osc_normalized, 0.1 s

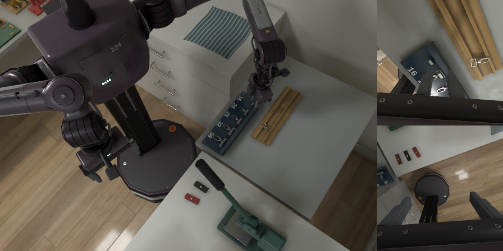R 416 -156 378, 0 0 -100, 0 -100 0, 110. L 397 387 77, -5 -7 -100, 92 -39 -2, 25. Base. Camera 790 -106 1090, -42 20 -88, 61 79 -11

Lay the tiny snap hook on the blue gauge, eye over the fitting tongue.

[0.000, 0.000, 0.000, 0.000, 0.000, 0.000, -1.00, 0.051, -0.011, 0.003, 0.011, 0.008, 0.294, 0.55, 0.000, 0.000, 0.000]
